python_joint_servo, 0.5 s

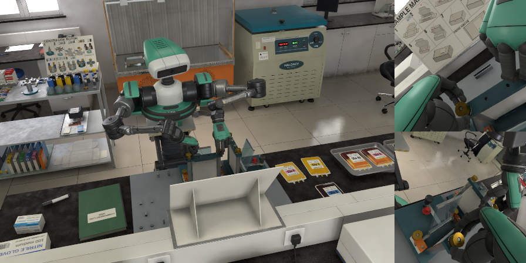R joints 94 22 -74 78 115 -85 -58, 481 26 226, 0 0 -100, -43 90 0, 23, tips 15 28 124, 24 66 125, 7 66 125, -10 41 65, -21 39 58. L joints 113 63 -94 126 68 -78 67, 480 176 225, -1 -1 -100, -100 -2 1, 23, tips 15 -28 124, 23 -65 125, 6 -66 125, -10 -40 64, -21 -39 58. Torso joints 238. Base. Camera 1816 -171 1187, -84 15 -52, 21 98 -4
right.servo_j([1.646, 0.385, -1.294, 1.359, 2.016, -1.475, -1.018])
right.gripper.move(0.023)
right.move_thumb(0.015, 0.028, 0.124)
right.move_index(0.024, 0.066, 0.125)
right.move_middle(0.007, 0.066, 0.125)
right.move_ring(-0.010, 0.041, 0.065)
right.move_little(-0.021, 0.039, 0.058)
left.servo_j([1.966, 1.103, -1.644, 2.201, 1.183, -1.353, 1.168])
left.gripper.move(0.023)
left.move_thumb(0.015, -0.028, 0.124)
left.move_index(0.023, -0.065, 0.125)
left.move_middle(0.006, -0.066, 0.125)
left.move_ring(-0.010, -0.040, 0.064)
left.move_little(-0.021, -0.039, 0.058)
torso.move(0.238)
base.move(0.000, 0.000, 0.000)

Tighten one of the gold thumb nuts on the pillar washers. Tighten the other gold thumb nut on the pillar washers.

right.servo_j([1.773, 0.613, -1.465, 1.851, 1.480, -1.085, 0.316])
right.gripper.move(0.006)
right.move_thumb(0.017, 0.042, 0.120)
right.move_index(0.022, 0.060, 0.123)
right.move_middle(0.006, 0.060, 0.123)
right.move_ring(-0.010, 0.040, 0.059)
right.move_little(-0.020, 0.041, 0.054)
left.servo_j([1.824, 1.172, -1.528, 1.931, 1.857, -1.086, -0.299])
left.gripper.move(0.007)
left.move_thumb(0.015, -0.041, 0.121)
left.move_index(0.022, -0.059, 0.123)
left.move_middle(0.006, -0.060, 0.123)
left.move_ring(-0.010, -0.040, 0.058)
left.move_little(-0.021, -0.039, 0.054)
torso.move(0.239)
